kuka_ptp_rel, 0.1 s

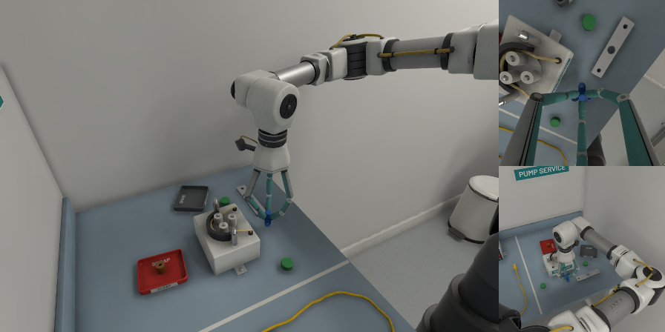R joints 75 29 -86 98 -104 89 18, 468 -24 56, 0 0 -100, -64 -77 -1, 12, tips 0 -12 199, 11 6 199, -10 6 199. Torso joints 442. Base. Camera 296 476 550, 34 -76 -56, -91 -41 0

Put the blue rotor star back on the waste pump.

PTP_REL {A1 1.49, A2 -1.94, A3 0.83, A4 -2.14, A5 1.22, A6 1.37, A7 -0.31}
GRIP(0.0)
